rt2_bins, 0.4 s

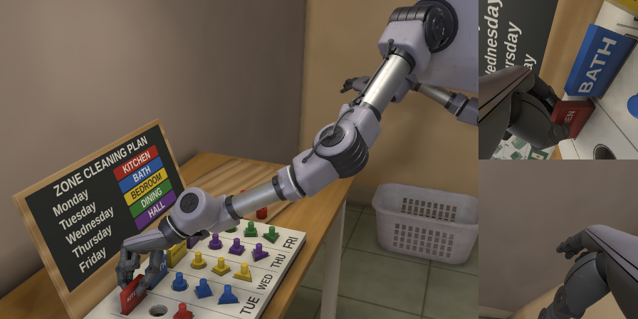R 482 -303 211, 52 -44 -73, 82 1 57, 96, tips 15 -12 123, 26 105 124, 5 106 125, -16 106 122, -40 102 103. L 307 839 69, -17 56 -81, -96 -28 1, 9, tips 15 -33 124, 21 -58 125, 5 -57 126, -12 -43 55, -28 -40 51. Base. Camera -487 1361 745, 63 -68 -38, -73 -68 0

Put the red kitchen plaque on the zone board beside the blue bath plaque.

0 128 128 128 128 128 128 0 128 128 128 128 128 128 128 128 128 128 128 128 128 128 128 128 128 127 128 128 128 211 128 132 128 129 124 128 128 124 128 128 128 129 128 128 128 128 128 128
